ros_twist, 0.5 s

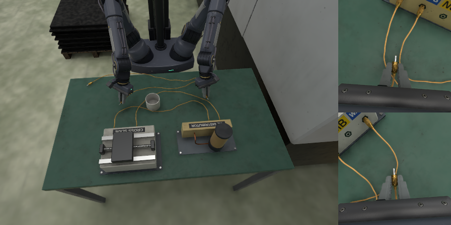R 489 -248 937, 28 -21 -94, -59 -81 0, 12. L 489 232 936, 32 12 -94, 32 -95 -1, 12. Base. Camera 1097 -37 1785, -51 5 -86, 9 100 0

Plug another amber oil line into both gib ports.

right_twist: {linear: {x: 0.123, y: 0.017, z: -0.004}, angular: {x: -0.01, y: 0.01, z: 0.71}}
right_gripper: {position: 0.000}
left_twist: {linear: {x: 0.121, y: -0.143, z: -0.008}, angular: {x: -0.01, y: 0.00, z: -0.39}}
left_gripper: {position: 0.000}
cmd_vel: {linear: {x: 0.000, y: 0.000}, angular: {z: 0.000}}
